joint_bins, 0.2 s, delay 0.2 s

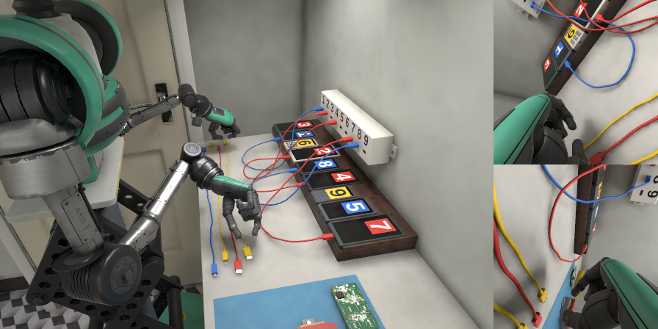R joints 4 14 -55 111 -57 -113 21, 314 -156 909, -8 -84 -54, 100 -9 0, 11, tips 15 28 125, 15 65 125, 6 44 75, -10 41 66, -22 39 60. L joints -21 12 12 128 6 -68 -12, 365 339 893, 3 30 -95, -99 10 0, 6, tips 18 -32 106, 18 -62 108, 6 -44 74, -10 -41 66, -21 -39 60. Torso joints 363. Base. Camera 209 -687 1418, 18 83 -52, 97 -25 -6

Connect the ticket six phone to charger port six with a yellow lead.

121 125 133 118 124 141 134 28 128 128 128 128 128 128 128 128 128 128 128 128 128 128 128 128 128 128 128 128 128 128 17 128 128 128 128 128 128 128 128 128 128 128 128 128 128 128 128 128 128 128
